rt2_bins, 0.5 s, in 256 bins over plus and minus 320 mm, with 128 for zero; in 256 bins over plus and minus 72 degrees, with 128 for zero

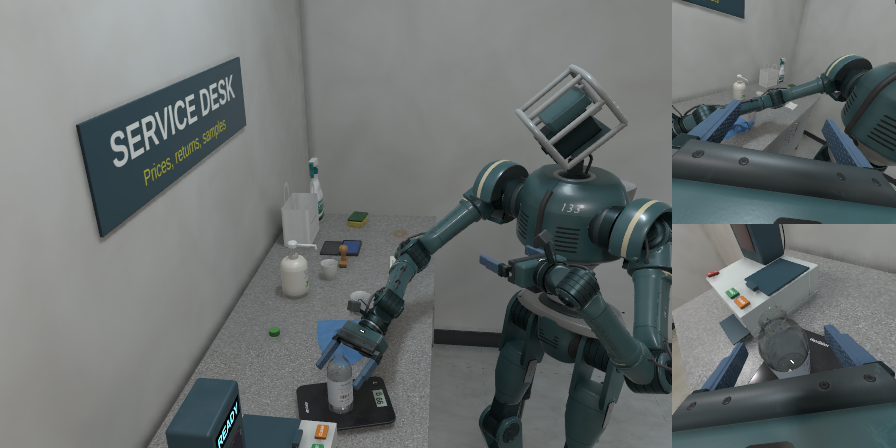R 724 -88 117, 87 18 -46, 20 -98 0, 103. L 379 85 372, -23 -97 -10, -97 23 -4, 110. Camera 1342 832 958, -52 -76 -39, -82 58 -4

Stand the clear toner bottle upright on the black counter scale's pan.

0 106 123 146 127 135 128 0 128 128 128 128 128 128 0
